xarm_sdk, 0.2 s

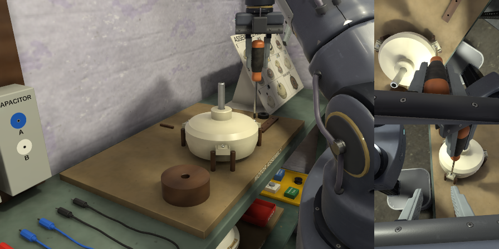R 330 -342 277, 1 70 -71, 100 0 1, 46. L 386 -214 236, 0 0 -100, -90 -44 0, 29. Base. Camera 60 577 405, 53 -77 -37, -83 -56 -3
right.set_servo_cartesian([330.0, -341.5, 277.5, 179.4, -44.6, 90.4])
right.set_gripper_position(359)
left.set_servo_cartesian([386.4, -214.2, 236.1, 180.0, 0.0, -63.9])
left.set_gripper_position(223)
base.move(0.0, 0.0, 0.0)

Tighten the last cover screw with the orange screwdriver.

right.set_servo_cartesian([330.2, -341.5, 277.3, 179.3, -44.6, 90.4])
left.set_servo_cartesian([387.9, -212.8, 236.2, 180.0, 0.1, -35.4])
left.set_gripper_position(3)
base.move(0.1, 0.0, 0.0)
